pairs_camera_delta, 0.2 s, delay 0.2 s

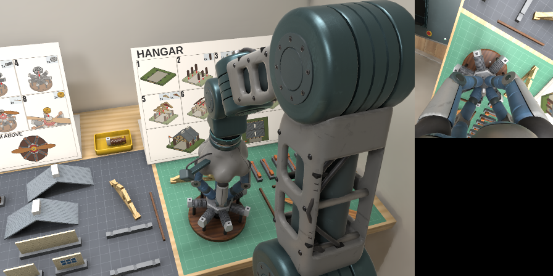R 28 122 753, -3 73 68, 3 -68 73, 13, tips 0 -16 157, 16 0 157, 0 16 157, -15 0 157. Base. Camera 688, 5 -73 -68

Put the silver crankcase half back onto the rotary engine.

position x=+0 y=+1 z=+1 grip=-2 thumb thumb_x=+0 thumb_y=-1 thumb_z=+0 index index_x=-1 index_y=+0 index_z=+0 middle middle_x=+0 middle_y=-1 middle_z=+0 ring ring_x=+1 ring_y=+0 ring_z=+0
